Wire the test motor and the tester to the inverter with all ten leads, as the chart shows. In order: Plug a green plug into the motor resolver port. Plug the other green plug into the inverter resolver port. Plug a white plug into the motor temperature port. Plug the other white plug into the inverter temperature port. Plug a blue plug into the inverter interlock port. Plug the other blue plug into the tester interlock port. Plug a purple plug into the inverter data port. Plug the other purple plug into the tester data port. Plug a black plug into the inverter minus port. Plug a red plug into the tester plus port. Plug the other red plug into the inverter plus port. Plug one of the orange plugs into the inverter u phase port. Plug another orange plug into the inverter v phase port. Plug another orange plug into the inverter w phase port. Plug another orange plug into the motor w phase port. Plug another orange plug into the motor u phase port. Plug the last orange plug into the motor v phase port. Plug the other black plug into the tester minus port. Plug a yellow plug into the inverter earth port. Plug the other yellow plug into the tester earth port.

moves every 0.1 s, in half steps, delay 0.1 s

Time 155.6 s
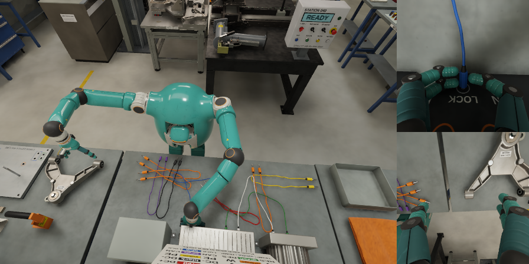C553 R342722376501600500400500510126t500425646i512574647m488574647e335683447 L491777299499599490599500489016t500518629i512484630m488485630e539691355

hold
hold
L500502500t500494500i500504500m500504500
hold
L500502502i500504501m500504501
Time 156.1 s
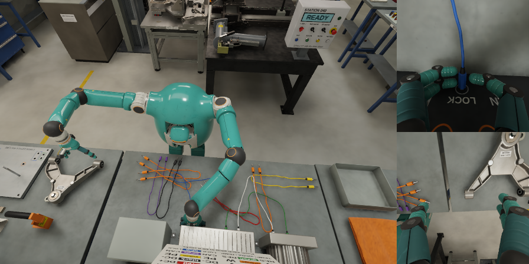C553 R342722376500600500400500510126t500425646i512574647m488574647e335683447 L491777299499599489599500490017t500518630i512484630m488484630e540690355

Lt500496500i500504500m500500501
L500502500t500502500i500505500m500499500
Lt500499498i500503498m500503498
L500498498t500491493i500508495m500509495
L500496496t500487491i500509494m500512494
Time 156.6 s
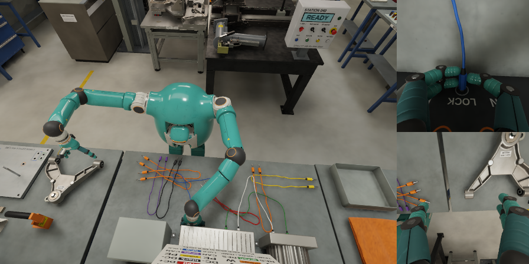C553 R342722376501600500400500510126t500425646i512574647m488574647e335683447 L491778300499599489599500490010t500515629i512488631m488486630e540690355

L499496492t500488493m500510495
L499496486t500488493i500510495m500511494
L500496480t500487491i500511494m500512493
L500496476t500485490i500513493m500514492
L500498480
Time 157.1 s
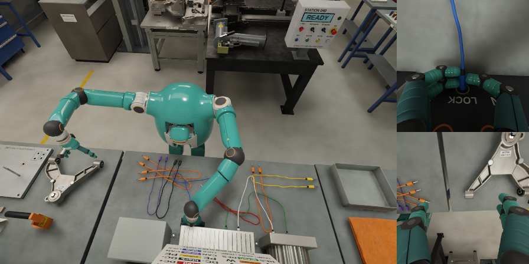C553 R342722376500600500400500510126t500425646i512574647m488574647e335683447 L491777299499599490599500490006t500512628i512489629m488488630e539691355

Lt500484490i500514492m500515492
hold
hold
L501498492500500500500t500492495i500508496m500508496
L500500498t500500499i500501500m500501500
L500500500t500501500i500499500m500499500
